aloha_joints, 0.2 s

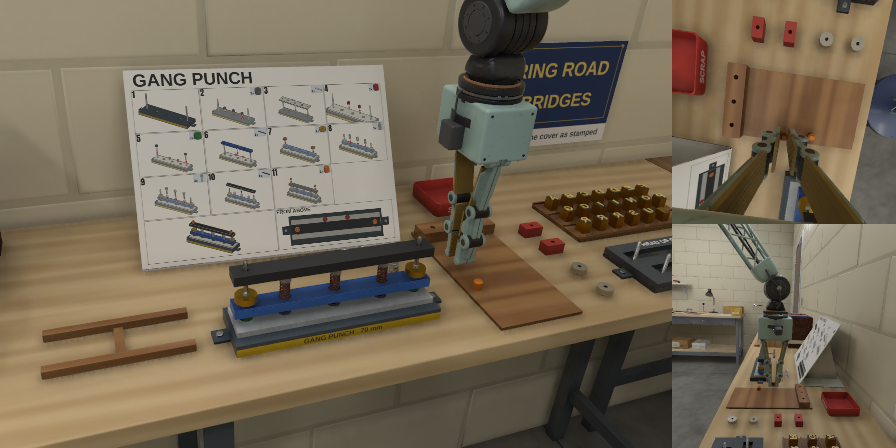R joints -10 48 95 0 37 -80, 851 141 49, 0 0 -100, -100 0 0, 13. Torso joints 162. Camera 142 645 533, 81 -33 -48, -35 -94 6
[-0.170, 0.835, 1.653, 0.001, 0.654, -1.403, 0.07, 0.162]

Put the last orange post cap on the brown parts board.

[-0.171, 0.850, 1.656, 0.001, 0.635, -1.402, 0.00, 0.162]
